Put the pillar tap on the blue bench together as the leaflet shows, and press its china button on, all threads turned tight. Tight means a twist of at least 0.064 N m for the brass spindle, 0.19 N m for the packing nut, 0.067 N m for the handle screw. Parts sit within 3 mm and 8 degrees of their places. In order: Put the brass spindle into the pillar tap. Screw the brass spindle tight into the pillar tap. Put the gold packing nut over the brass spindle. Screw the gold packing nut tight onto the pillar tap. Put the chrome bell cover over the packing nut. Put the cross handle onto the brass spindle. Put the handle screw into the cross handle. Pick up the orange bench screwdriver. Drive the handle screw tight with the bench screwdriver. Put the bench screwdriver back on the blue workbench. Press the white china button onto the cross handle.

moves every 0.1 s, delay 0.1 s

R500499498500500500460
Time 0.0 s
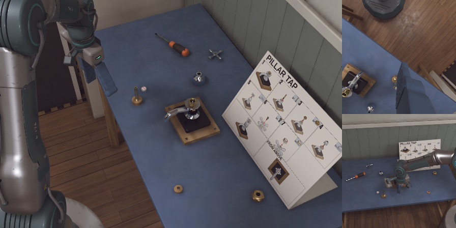C550 R438725475500600501430500572090e428610395

R501498501500499500460
R504498504500497500460
R509502511500493500460
R515508520500487500476
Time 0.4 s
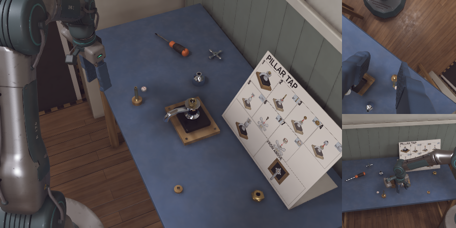C550 R439725476500600500428500569050e428610396

R521516529500478500500
R525524536501469500500
R527530539501463500500
R527533539501459500500
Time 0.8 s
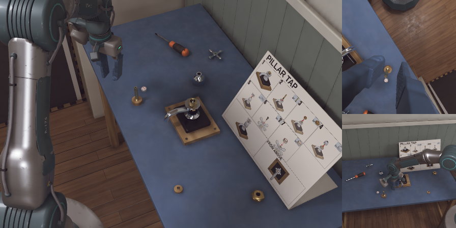C550 R449734490500600500407500538027e433618408

R526537536501457500500
R524541533501457500500
R521544529501461500500
R517545523501466500500
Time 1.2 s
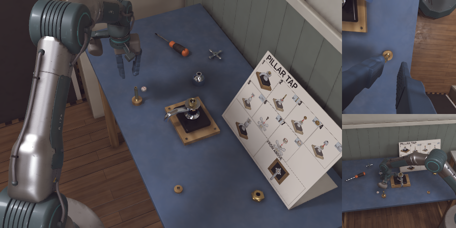C550 R460751506500600499403500475027e440635425

R511539514501474500500
R505530507502482500500
R502519502502489500500
R501511500501495499500
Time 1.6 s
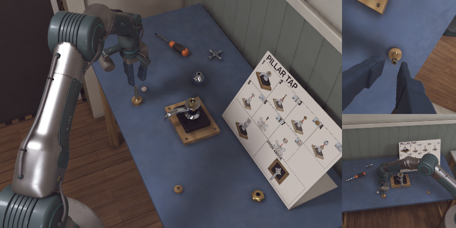C550 R464767512499600500418499443027e444650435

R501504499501498499500
R500500499
hold
hold
hold
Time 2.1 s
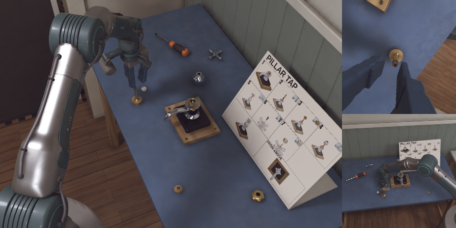C550 R465769513500600500419500441027e445652436

hold
hold
R499497497
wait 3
R500503499
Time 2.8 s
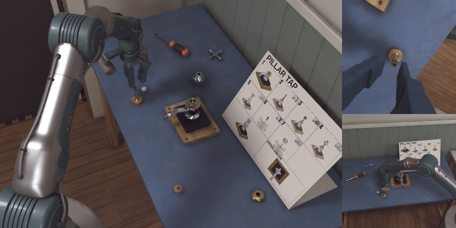C550 R465769512500600500419500441027e445651435

R500508499
R499512499
R499514499
R500515499
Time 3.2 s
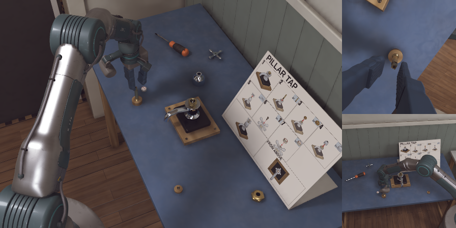C550 R464773512500600500419500441027e445654436

R501514499
R501514499
R501513500500500500500
R501510500
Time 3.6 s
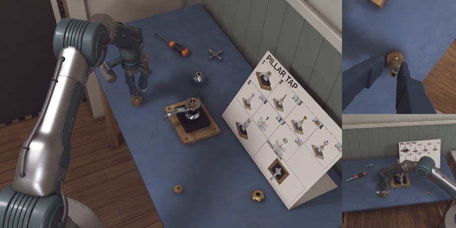C550 R465780513500600500419500441027e445658439

R501506499
hold
hold
hold
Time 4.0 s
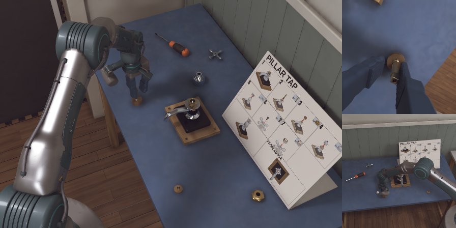C550 R465783513500600500419500441027e446661440

R500498499500500500473
hold
R500499498
hold
hold
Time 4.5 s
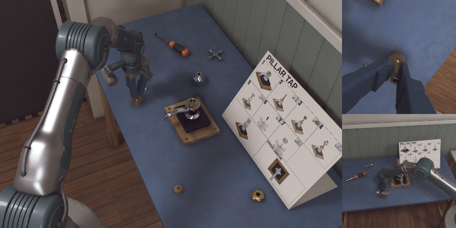C550 R465783513500600500419500441012e446661440

hold
R500497499
R500493499
R500486499
R500479498501498500500
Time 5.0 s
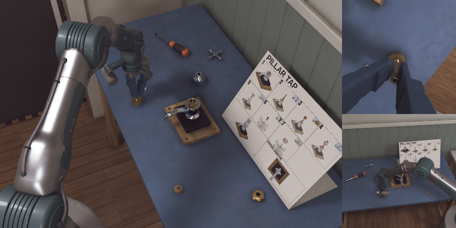C550 R465782513500600500419500441012e446660439

R502473497500494500500
R507468495500488500500
R516464492500479501500
R526462487500471501500
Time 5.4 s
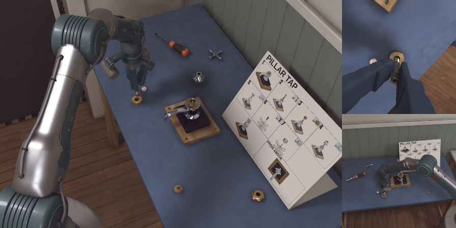C550 R467770512500600500428500430012e446653436

R535465483500465500500
R542469480500461500500
R546475478500458500500
R548480477500457500500
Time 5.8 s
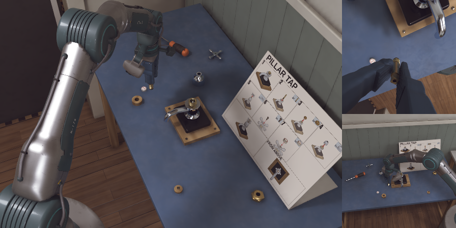C550 R483756504499600501475500403012e452644428

R549484476500457499500
R550487476500459499500
R547490477500464500500
R542494479500470500500
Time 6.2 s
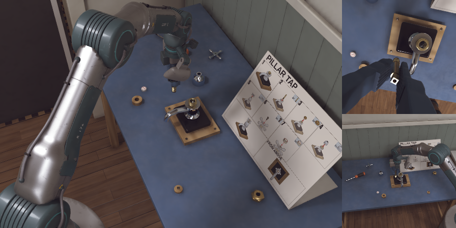C550 R505750494499600500537500407012e462641422

R534499483500478499500
R523503488500486499500
R513505493500493499500
R505505496
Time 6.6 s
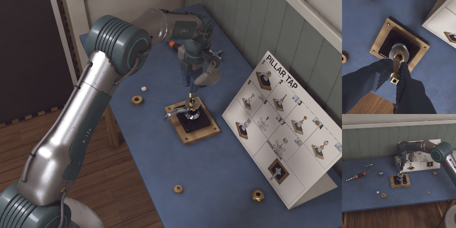C550 R518751488499600500562500422012e470643418

R501503498500499500500
hold
hold
hold
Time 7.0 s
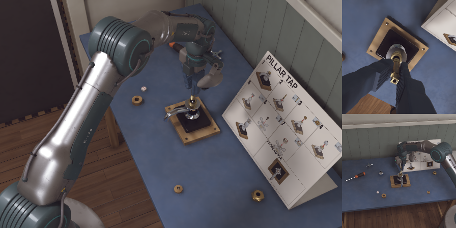C550 R519753488500600499564500423012e471644419

R499499499
R499501499
R499503499
R500504499
R500504499501501500500
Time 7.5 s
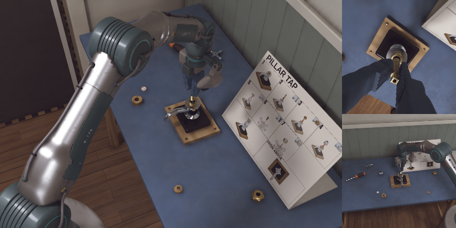C550 R518754488500600499564500423012e471644419

R500504498
R499503498
R499504499
R500504499
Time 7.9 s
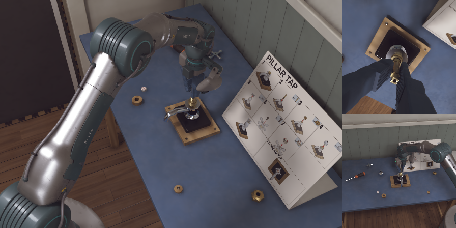C550 R518756488500600500563500422012e471645419

R500504499
R500503499
R500503498
R500504498
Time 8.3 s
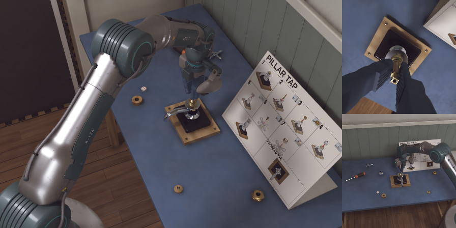C550 R518759488500600500563500422012e472646420

R499504499
R500498499
hold
hold
hold
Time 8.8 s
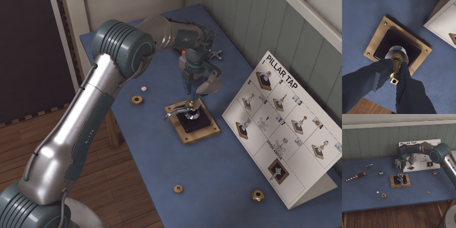C550 R518760488500600500563500422012e472647420

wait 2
R499498498500508500500
R499499497500518499500
R498499496500530499500
R498499496500539500500
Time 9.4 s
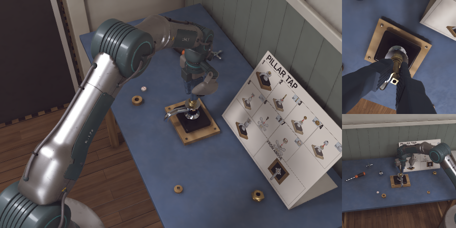C550 R518760488500600500547500412012e471646420

R497499497500547500500
R497499497500552500500
R497499497500554500500
R497499498500555500500
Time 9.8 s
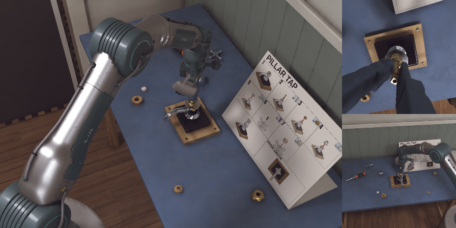C550 R517760487501600500477501403012e471646420

R497499499500555500500
R498499499500554500500
R498499499500554500500
R498499500500555500500
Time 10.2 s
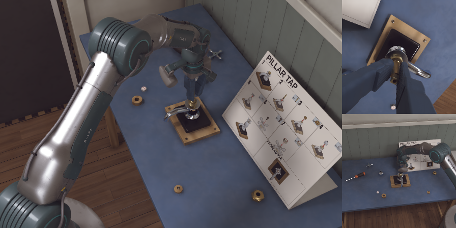C550 R516760488501600500413501451012e470646420

R499499500500555500500
R499499500500554500500
R500499500500554500500
R501499500500555500500
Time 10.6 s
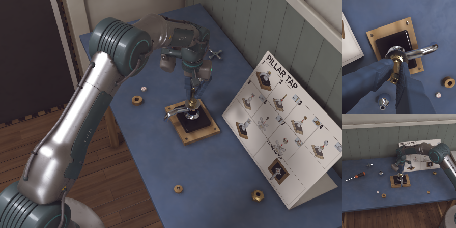C550 R516760489500600500405500531012e470646421

R501499499500555499500
R502499499500555499500
R502499498500555500500
R502499498500554500500
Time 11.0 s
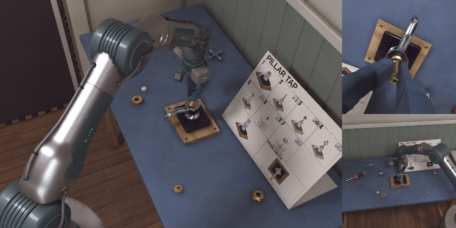C550 R517760490500600500459500591012e470647421

R502499497500554499500
R502499497499555499500
R502499496499555500500
R502499496500554500500
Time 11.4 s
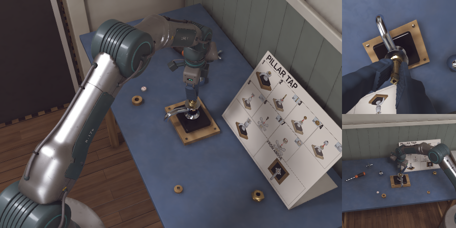C550 R518760490501600500539499592012e471648421

R502499495499554500500
R501499495499555500500
R501499494499555500500
R500499494499553500500
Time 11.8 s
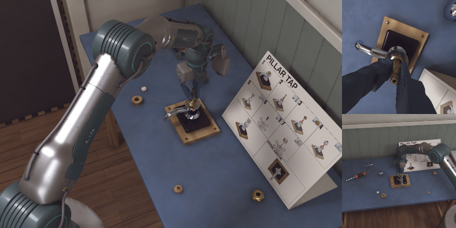C550 R519760489501600501594499534012e472648421

R500499495499547500500
R500499495499538500500
R499499496499522500500
hold
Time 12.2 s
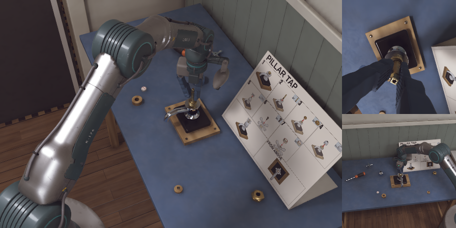C550 R519760489501600500596499471012e472647420

hold
hold
R500499497500499500512
hold
hold
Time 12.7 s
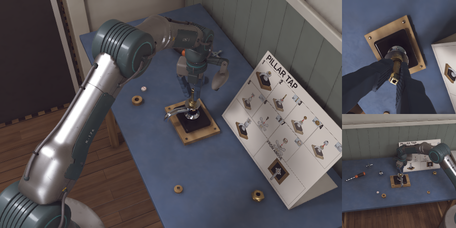C550 R519760488501600500595499469012e472647420

R499499499500500500500
R500499499500499500500
R502498498500497500500
R502498498500491500500
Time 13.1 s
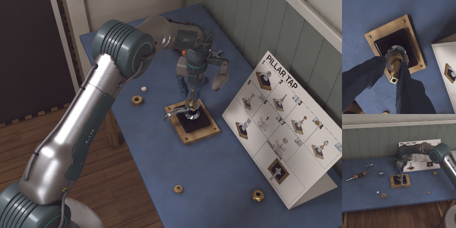C550 R519760488501600500596499470024e472647420

R501499499500481500500
R500499501500470500500
R500498502500461500500
R499498502500454500500
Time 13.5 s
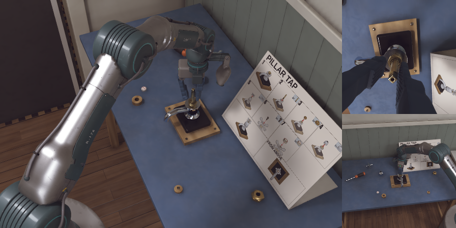C550 R520760489501600500600499505024e472648421

R498499502500449500500
R497499502500446500500
R497498502500445501500
R496498501501445501500
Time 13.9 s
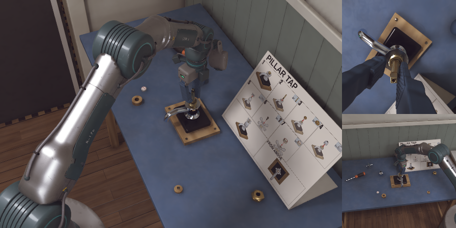C550 R519760490501600499568500574024e472649421

R496499501501445500500
R495498500500445500500
R495498499500445500500
R496499497500446501500
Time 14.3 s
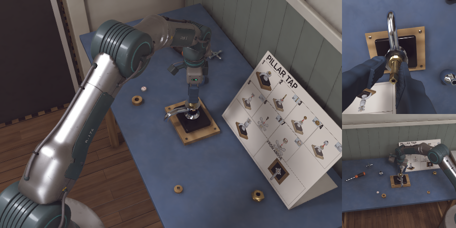C550 R517760491501600500491500600024e471649422

R496499496500446501500
R497498496500445500500
R497498496500445500500
R497499495500445501500
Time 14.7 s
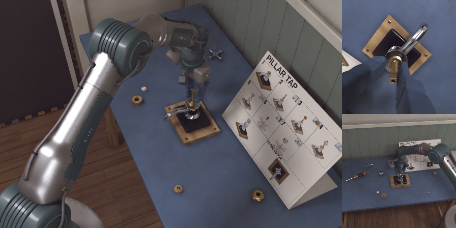C550 R516760490501600500420501560024e470647421

R499499494500445501500
R500498494500445500500
R500498495500446500500
R500499495500446500500
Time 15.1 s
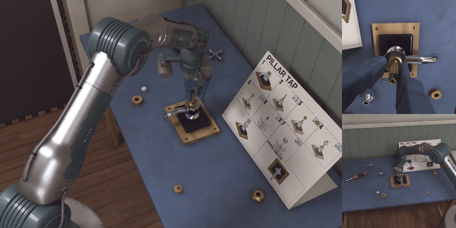C550 R515760488501600500402501481024e470646420

R502499495500445501500
R503498495500445501500
R504498496500445500500
R504499497500445500500
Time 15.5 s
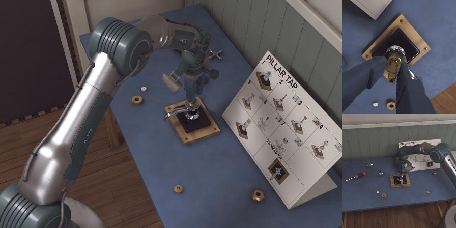C550 R516760487500600500447500415024e470645420

R504499498500445500500
R504499499500445500500
R503498499500446500500
R502498500500454500500
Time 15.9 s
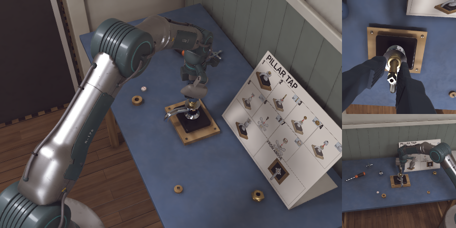C550 R518760486500600500528500404024e471646420

R501498502500468500500
R500499502500482500500
hold
R499499498
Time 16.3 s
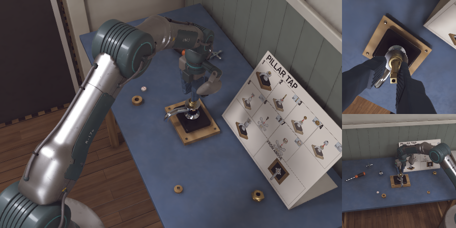C550 R518760487500600500565500424024e472647420

hold
hold
R500499499501500500476
R499499499
R499498499
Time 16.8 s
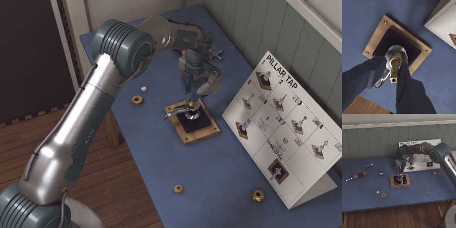C550 R518760487500600500565500424024e472647420

hold
hold
hold
hold
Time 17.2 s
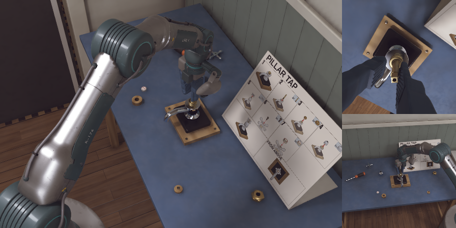C550 R518760487500600500565500424024e471647420

hold
hold
hold
R500499498500505500500
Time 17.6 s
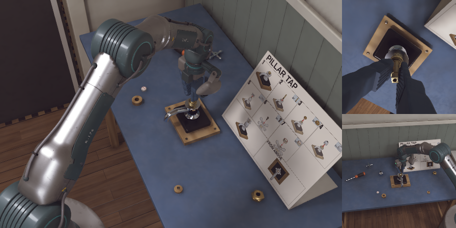C550 R518760487500600500565500424012e471647420

R500499498500513500500
R499499498500524500500
R499499497500535500500
R498499497500543500500
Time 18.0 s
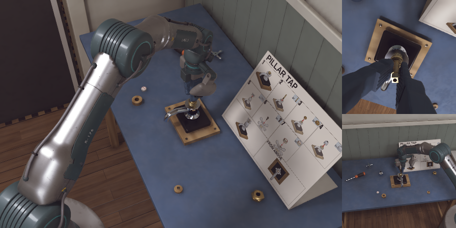C550 R518760487500600500542500409012e471647420

R498499498500550500500
R498499498500554500500
R498499498500554500500
R498499498500554500500
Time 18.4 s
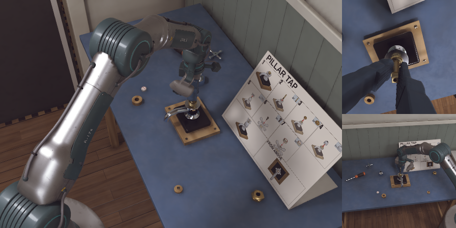C550 R516760488500600500468500405012e471646420

R499499499500555500500
R499499499500555500500
R499499499500555500500
R500499499500555500500
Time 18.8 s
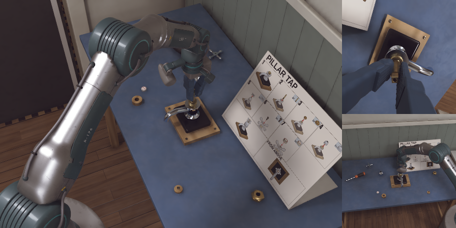C550 R516760489501600500409501459012e470646420

R500499498500555500500
R500499498500555500500
R501499498500554500500
R501499498500554499500
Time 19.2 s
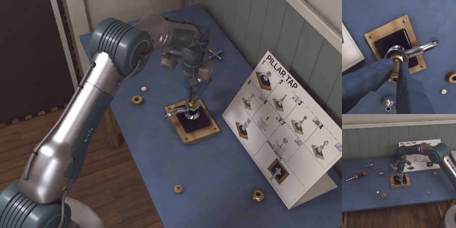C550 R516761490500600500408500540012e470647421

R501499497500555499500
R501499497500555500500
R501499497500555500500
R501499496500555500500
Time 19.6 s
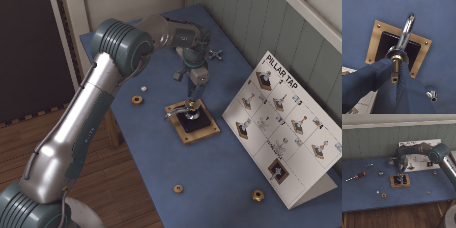C550 R517761490501600501467500594012e471647421

R501499496500555500500
R501499496499555500500
R501499495499554500500
R500499495500554500500
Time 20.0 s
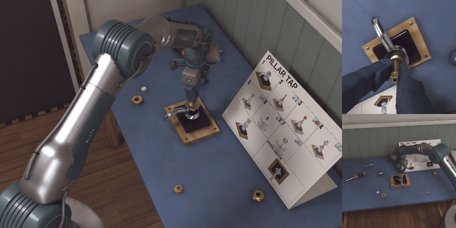C550 R518761490501600500548499588012e471648421

R500499495500555500500
R500499495500555500500
R499499495500555500500
R499499495500550500500
